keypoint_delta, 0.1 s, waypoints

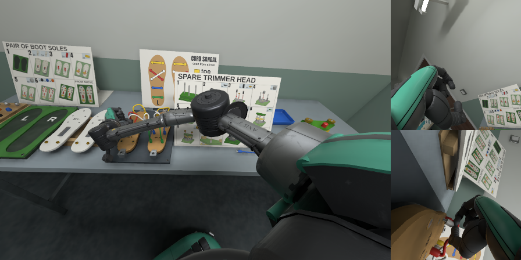R -280 396 465, 38 41 83, -91 -2 42, 0, tips 18 37 107, 20 52 109, 7 44 67, -10 41 60, -21 40 54. L -414 -130 164, -38 66 65, 33 76 -57, 15, tips 17 -25 107, 17 -68 108, 7 -43 75, -10 -40 66, -21 -39 60. Base. Head -30 38. Camera 456, 4 70 72, 100 -6 0

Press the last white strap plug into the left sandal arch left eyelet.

R498503494505501498497501502t500506497i501495497m500500501r499500501l500500501 L500500500500504497498497503t500500500i500500500m500500500r500500499l500500500 B500500500 E501499
